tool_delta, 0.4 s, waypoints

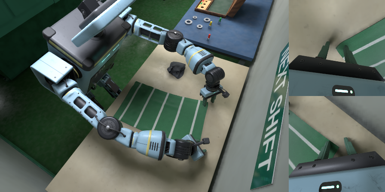R 239 892 297, 58 76 30, 45 1 -89, 45. L 333 894 557, 7 99 -14, -91 0 -41, 45. Base. Camera 1730, -4 82 57, 100 5 0

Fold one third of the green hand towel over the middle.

R497494503500499500460 L500506503500500500460 B500500500
